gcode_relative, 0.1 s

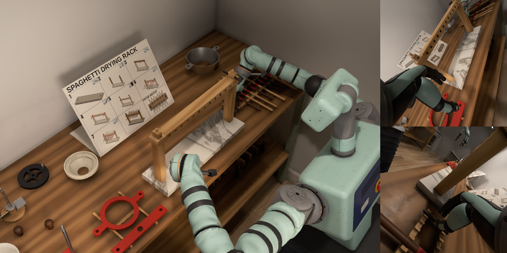R 621 -217 48, 0 10 -99, 2 99 10, 16, tips 13 25 104, 18 54 106, 4 54 105. L 438 327 206, 0 0 -100, -86 50 0, 56, tips 12 -5 104, 18 -74 105, 4 -74 106. Base. Camera -93 906 1250, 45 -53 -72, -76 -65 1

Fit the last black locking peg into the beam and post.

T1 G91 G1 X0.4 Y0.5 Z-3.4 A0.0 B0.0 C-0.2 S15.9
